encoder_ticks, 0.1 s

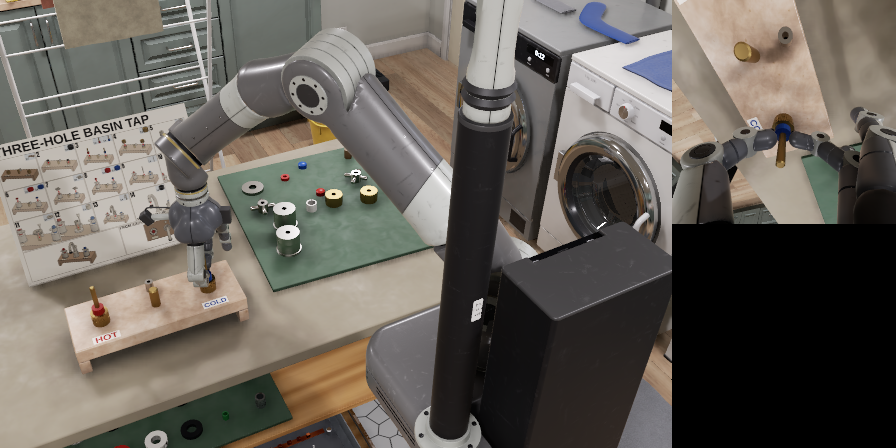R joints -41 37 -12 96 -5 59 35, 541 312 100, -3 1 -100, 89 -45 -3, 14, tips 0 -21 158, 30 95 176, 0 16 160, -30 95 176. Torso joints 814. Base. Camera -552 558 1054, 71 -35 -61, -45 -89 -2
1579,2466,1912,3135,1995,2717,2448,14,0,-21,158,30,95,176,0,16,160,-30,95,176,814,0,0,2048

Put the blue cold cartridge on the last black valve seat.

1579,2465,1911,3135,1995,2717,2448,0,0,-12,153,30,94,176,0,3,154,-30,95,176,814,0,0,2048
